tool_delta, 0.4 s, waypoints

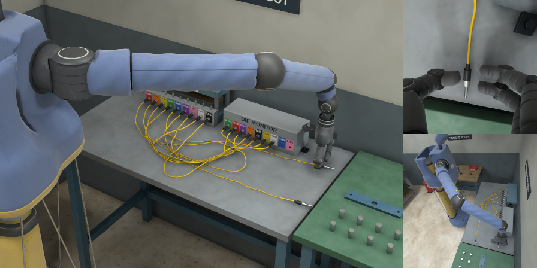R 459 1394 1938, 0 100 -1, 40 1 92, 27, tips 0 -26 159, 15 24 160, -15 24 160. Base. Camera 1414, 0 55 84, 100 0 0

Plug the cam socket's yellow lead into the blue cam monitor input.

R502499520500500500488t500504500i500492500m500493500 B500500499
